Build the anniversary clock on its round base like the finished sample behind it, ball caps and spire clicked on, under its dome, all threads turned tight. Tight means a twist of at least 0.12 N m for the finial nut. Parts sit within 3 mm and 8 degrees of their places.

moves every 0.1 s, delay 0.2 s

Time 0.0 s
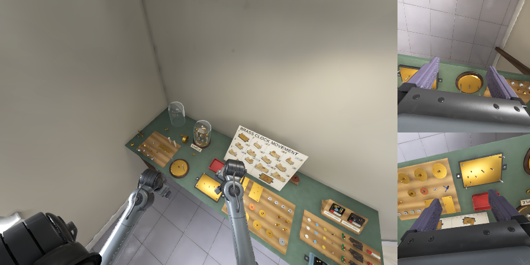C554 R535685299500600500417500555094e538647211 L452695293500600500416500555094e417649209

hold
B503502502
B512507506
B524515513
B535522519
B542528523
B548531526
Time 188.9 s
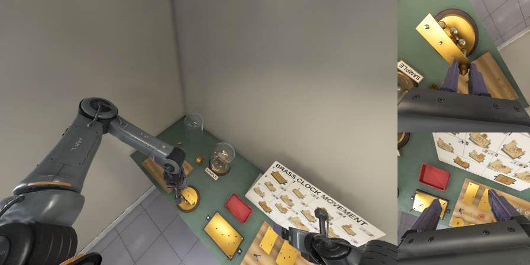C554 R585658250506597525598500478094e620572173 L474690296500600500400500502023e419580323

L500500500500477500500e500500500
L500499500500456500500
L500499500500447500500
L500499500500445500500
L500499500501444500500
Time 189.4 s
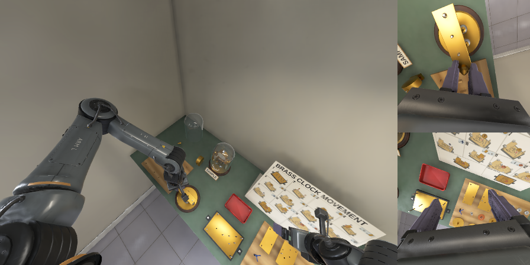C554 R585658250506597525598500478094e620572173 L475689296500600500409500458023e418580323

L500500500500445500500e495505499
L500500500500445500500
L500500501500444500500
L500500500500444500500
L500500500500445500500e496506498
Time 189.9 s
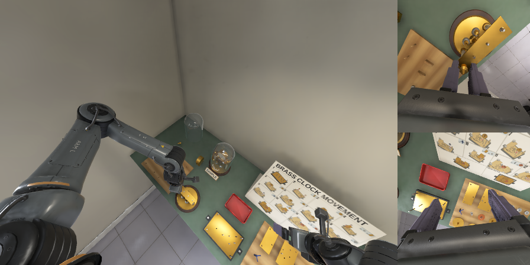C554 R585657250506597526598500478094e620572173 L475689296500600500491500400023e416584322

L500500500500445500500
L500500500500444500500
L500500500500445500500e499505498
L500500500500445500500
L500500500500445500500
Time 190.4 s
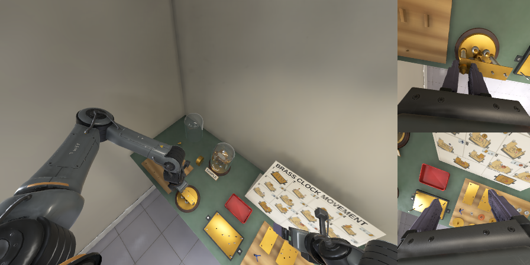C554 R585658250506597525598500478094e620572173 L475689296500600500582500442023e413588321

L500500500500445500500e499505498
L500500500500444500500
L500500500500444500500
L499501499500445500500e499503499
L500500500500445500500
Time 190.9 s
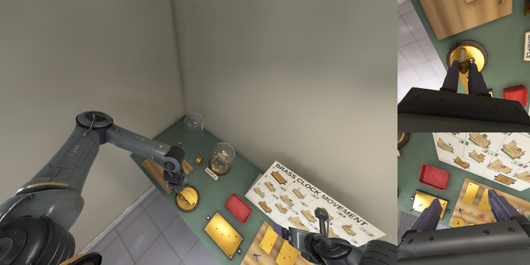C554 R585658250506597525598500478094e620572173 L475689296500600500591500542023e411591320

L501500500500445500500
L500500500500445500500
L500500500500444500500
L500500500500444500500e500503499
L500500500500445500500
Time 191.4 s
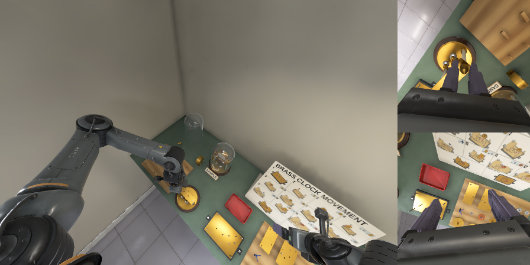C554 R585658250506597525598500478094e620572173 L475689296500600500509499600023e410593319

L500500500500445500500
L500500500499444500500
L500500500500449500500
L499500500500468500500
hold
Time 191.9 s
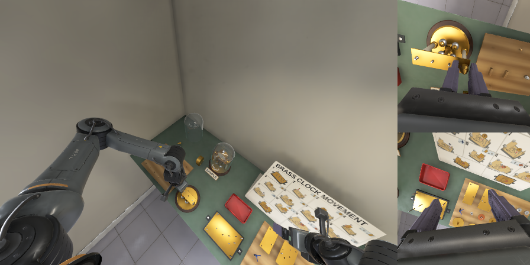C554 R585658250506597525598500478094e620572173 L475689296500600500419500558023e409596318

L500500500
L501500500500500500500
hold
L500500500
L500500500500500500477
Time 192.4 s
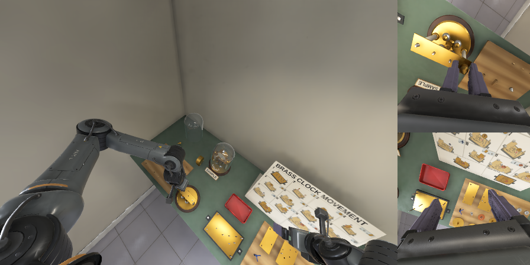C554 R585658250506597525598500478094e620572173 L475689296500600500409500542023e409597317

hold
hold
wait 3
L500500500500504500500
L500500500500523500500e501495502
L500501500500544500500
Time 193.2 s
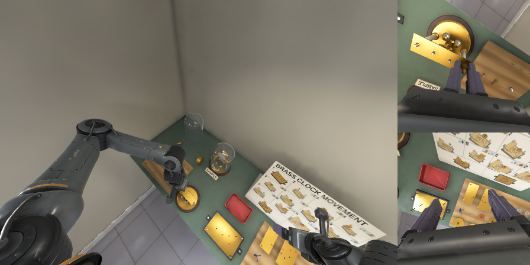C554 R585658250506597525598500478094e620572173 L475689296500600500409500542015e409597317

L500501500500554500500
L500501499500555500500
L500502499500555500500e503494503
L500502499500555500500
L500502500500556500500
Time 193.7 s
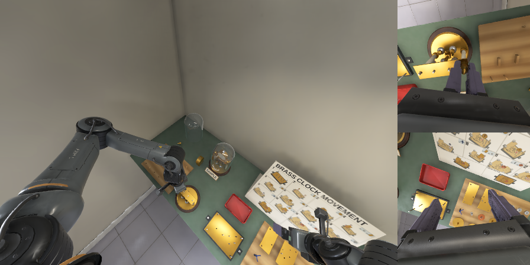C554 R585658250506597525598500478094e620573173 L475689296500600500463500593015e409595318

L500502500500556500500
L500502500500555500500e504495502
L500502499500555500500
L500502499500555500500
L500502499500555500500
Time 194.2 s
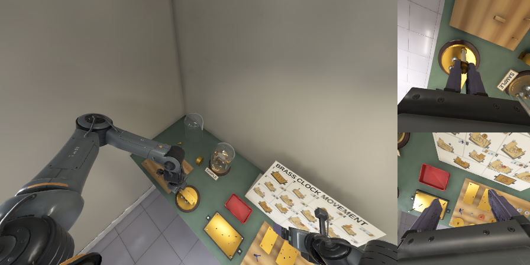C554 R585658250506597525598500478094e620572173 L475689296500600500562500578015e411592319

L500502500500555500500e504493503
L500502500500556500500
L500502500501556500500
L500502500501555500500
L500502499500555500500e505494502
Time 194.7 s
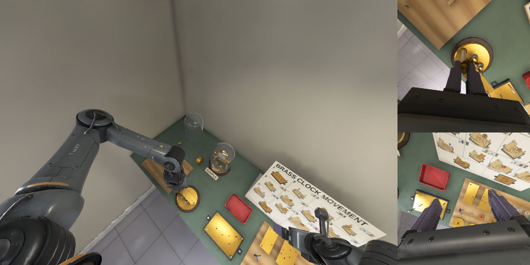C554 R585658250506597525598500478094e620572173 L475689296500600500599500485015e412589320

L500502499500556500500
L500502499500556500500
L500502500500555500500
L500502500500555500500e506493502
L500501499500555500500
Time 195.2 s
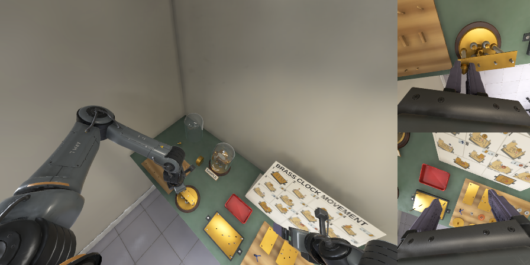C554 R585658250506597526598500478094e620572173 L475689296500600500546500411015e414586321

L500501499500556501500
L500501499500556501500
L500501500500555500500
L500501499500555500500e506492502
L500501499500556500500
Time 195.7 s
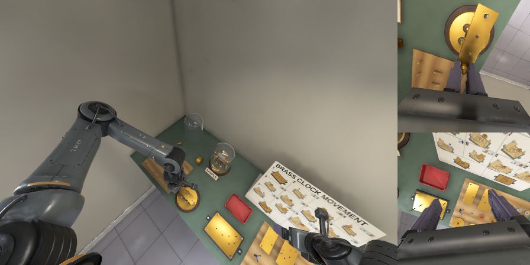C554 R585657250506597526598500478094e620572173 L474689296500600500438500422015e417582322

L500501499500552500510
L500501499500532500507
hold
L500501500
L500500501500496500500
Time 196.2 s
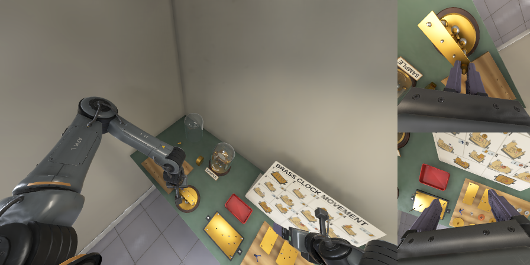C554 R585657250506597526598500478094e620572173 L474689296500600500400500500020e419579323

L500500501500477500500
L500499500500456500500e498503499
L500499500500446500500
L500499500500445500500
L500500500500445500500
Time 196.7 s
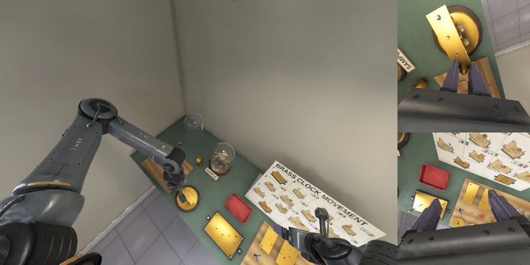C554 R585657250506597525598500478094e620572173 L475689296500600500405500467022e418580323

L500500500500445500500
L500500500500444500500e496505499
L500500500500445500500
L501499500500445500500
L500500500500444500500
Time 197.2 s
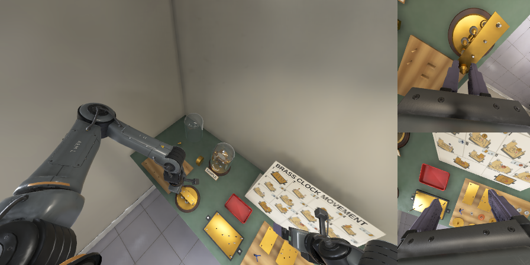C554 R585658250506597525598500478094e620573173 L474689296500600500481500402022e416584322

L500500500500444500500e497505498
L500500500500445500500
L500500500501445500500
L500501500500445500500e498505498
L500500500500445500500
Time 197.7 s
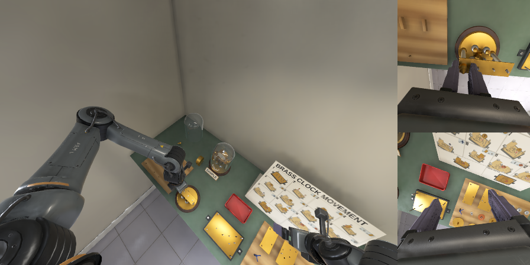C554 R585657250506597526598500478094e620572173 L475689296500600500575500434022e413587321

L500499501500445500500
L500500499500444500500
L500500500500444500500e499503499
L500500500500445500500
L500500500500445500500
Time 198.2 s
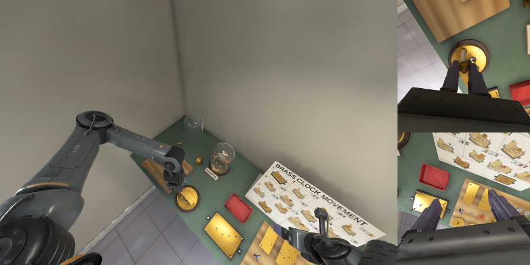C554 R585658250506597525598500478094e620573173 L475689296500600500595500532022e411591320

L500501499500445500500
L500500500500445500500
L500500501500444500500e499503499
L500500500500444500500
L500500500500445500500
